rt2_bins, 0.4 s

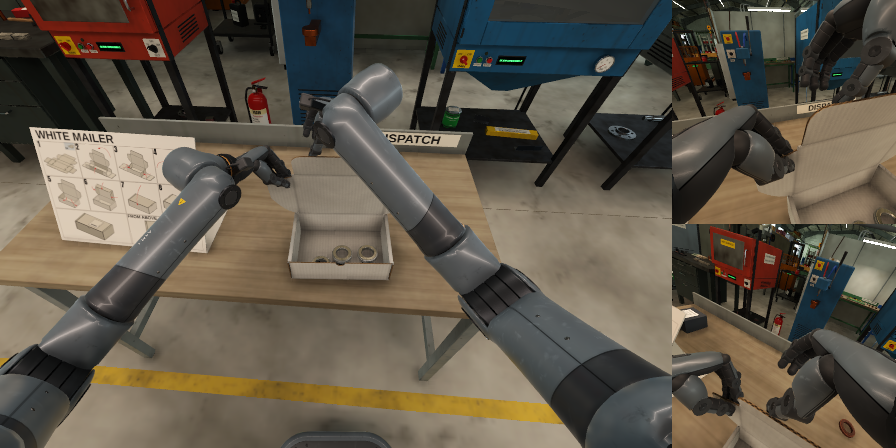R 665 52 1096, 8 39 -92, 98 11 14, 45, tips 16 16 124, 26 77 124, 6 78 125, -15 78 121. L 644 119 1008, 13 -59 -80, -99 1 -17, 0, tips 16 -38 123, 24 -51 125, 6 -52 124, -13 -52 121. Base. Head 0 50. Camera 128 0 1464, 64 0 -77, 0 -100 0

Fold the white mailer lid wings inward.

0 109 129 122 128 128 128 136 128 128 128 128 128 128 128 128 128 128 128 128 132 128 125 128 133 128 255 128 128 128 128 128 128 128 128 128 128 128 128 128 128 128 128 128
